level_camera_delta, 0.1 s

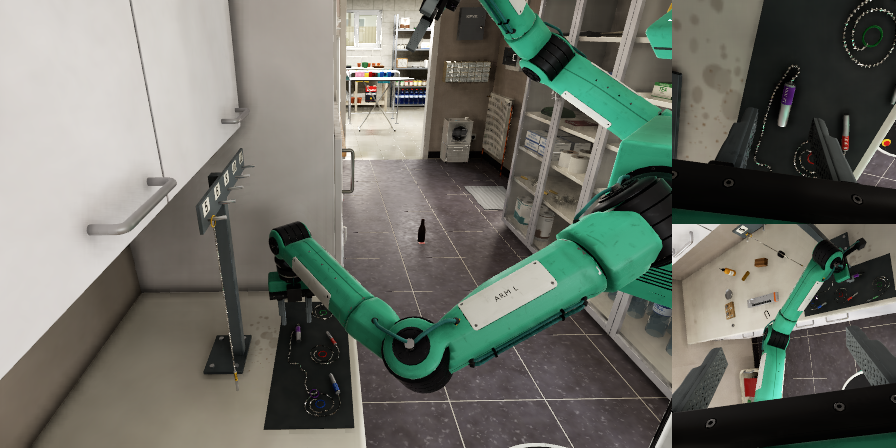R 165 -10 896, -47 73 -49, -5 53 85, 110. L -97 612 790, 2 100 2, 99 -2 14, 48. Camera 671, 0 42 91, 100 0 0

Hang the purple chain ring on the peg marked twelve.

R500500500 L502522497498500500500
